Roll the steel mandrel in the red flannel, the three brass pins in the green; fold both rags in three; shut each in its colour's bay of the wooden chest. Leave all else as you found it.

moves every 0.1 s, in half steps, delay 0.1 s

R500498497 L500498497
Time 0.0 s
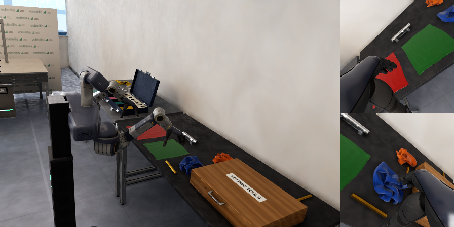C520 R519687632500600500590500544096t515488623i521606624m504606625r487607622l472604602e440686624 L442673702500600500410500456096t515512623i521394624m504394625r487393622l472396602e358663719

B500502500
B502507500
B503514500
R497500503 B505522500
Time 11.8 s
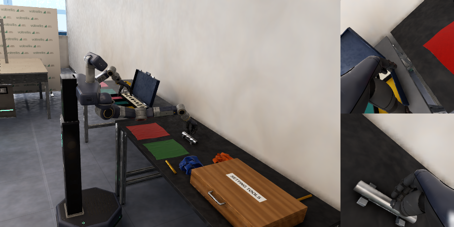C520 R557715741500600500588500548000t515541624i521556625m504554625r487554622l473554609e459676720 L417673820500600500410500457096t515512623i521394624m504394625r487393622l472396602e332663837

Rt500476500i500517500m500523500r500520500l499520501
Ri500516500m500517500r500513500l501517500
Rr500510500
Rr500506500l501507499
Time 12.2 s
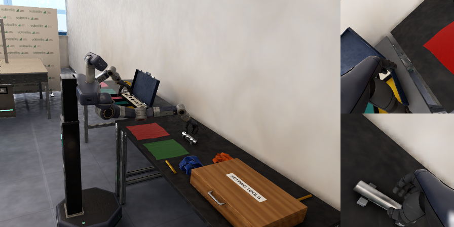C520 R556715741500600500588500548039t515520624i521572625m504574625r487572622l472573610e459676720 L416673820500600500410500457096t515512623i521394624m504394625r487393622l472396602e332663837

hold
hold
R497500497
R499508499
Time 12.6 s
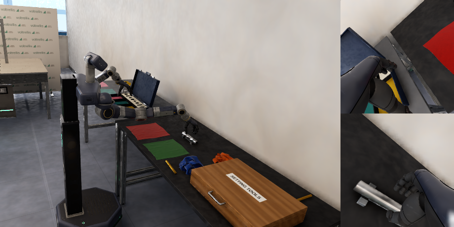C520 R556715741500600500588500548046t515516624i521577625m504577625r487578622l473580609e459676720 L417673820500600500410500457096t515512623i521394624m504394625r487393622l472396602e332663837

R499518499
R500526497
R500532497
R499534499
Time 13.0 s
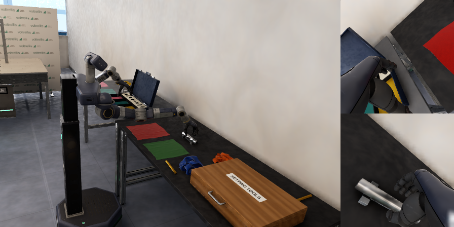C520 R557720741500600500588500548046t515516624i521577625m504577625r487578622l473580609e459679719 L417673820500600500410500457096t515512623i521394624m504394625r487393622l472396602e332663837

R499532499
R499526499
R497518497
hold
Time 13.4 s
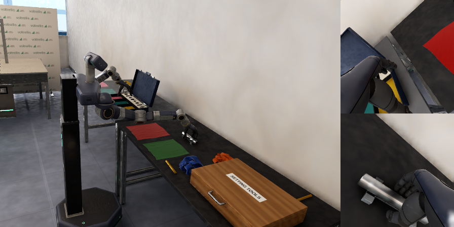C520 R556726741500600500588500548046t515516624i521577625m504577625r487578622l473580609e458681719 L417673820500600500410500457096t515512623i521394624m504394625r487393622l472396602e332663837

hold
R499498499t500503500i500498500m500499500r500498500l500499500
Rt500506500i500495500m500495500r500495500l500495500
Rt500506500i500495500r500495500
Rt500505500i500495500m500495500r500494500l500496500
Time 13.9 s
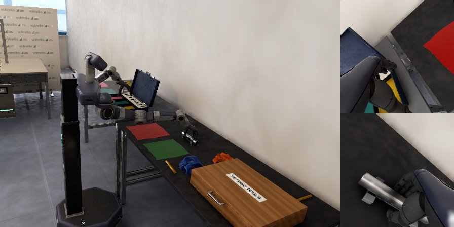C520 R556726741500600500588500548040t515520624i521574626m504574625r487575622l473577609e458681719 L417673820500600500410500457096t515512623i521394624m504394625r487393622l472396602e332663837

Rt500504500i500495500m500495500r500494500l500495500
Rt500504500i500495500m500495500r500494500
Rt500504500i500494500m500495500r500494500l500495500
Rt500504500i500494500m500495500r500494500l500495500
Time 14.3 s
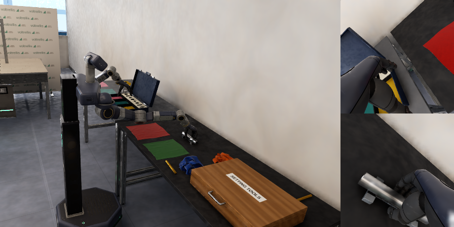C520 R556726741500600500588500548029t515525624i521568626m504568625r487568622l473572609e458681719 L417673820500600500410500457096t515512623i521394624m504394625r487393622l472396602e332663837

Rt500504500i500494500m500495500r500499500l500495500
Rt500504500i500499500m500495500l500495500
Rt500502499i500497499m500500499r500498499l500493500
Rt501515496i500491497m500497498r500496499
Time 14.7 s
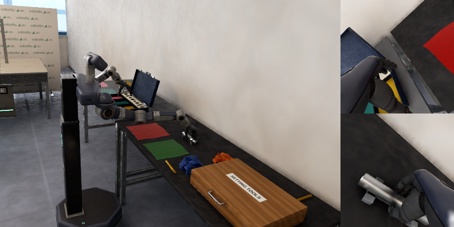C520 R557726741500600500588500548022t515527625i521565626m504565626r487567622l472566609e458681719 L417673820500600500410500457096t515512623i521394624m504394625r487393622l472396602e332663837

Rt502526491i499484495m500494497
Rt503531488i499482494m500492497r501495499
Rl501497499
Rt503531487i499482493m500491497
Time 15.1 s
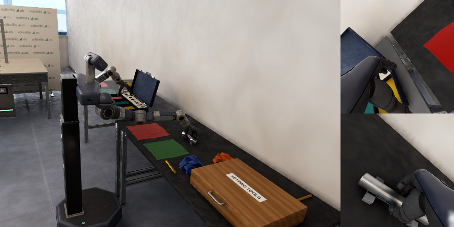C520 R557727741500600500587500549018t515530624i521562625m504564625r488565622l472563609e458681719 L417673820500600500410500457096t515512623i521394624m504394625r487393622l472396602e332663837

Rr500495498
hold
hold
hold
hold
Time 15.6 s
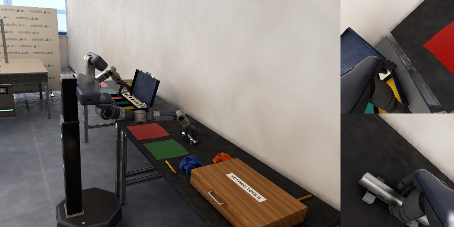C520 R556727741500600500587500549018t515530624i520562625m503563625r487564621l472563609e458682719 L417673820500600500410500457096t515512623i521394624m504394625r487393622l472396602e332663837

R498494496
hold
hold
R500484497
R500474497
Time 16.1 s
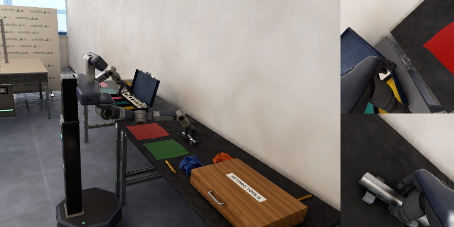C520 R556726741499600500587501549018t516530624i520563625m503563625r487564621l472562609e458681719 L417673820500600500410500457096t515512623i521394624m504394625r487393622l472396602e332663837

R500466497
R497464497
R496460499500500497500
R497462497t501529488
